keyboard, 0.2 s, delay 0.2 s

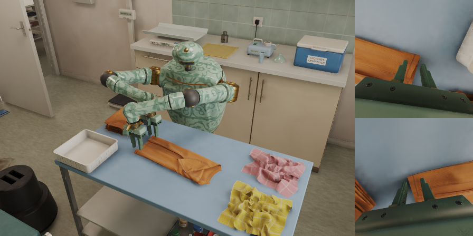R -148 963 1402, 8 100 -5, 83 -9 -55, 33. L -222 962 1291, 6 100 -4, -84 8 54, 34. Base. Camera 1001, -1 52 85, 100 2 0

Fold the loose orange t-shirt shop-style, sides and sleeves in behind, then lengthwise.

-
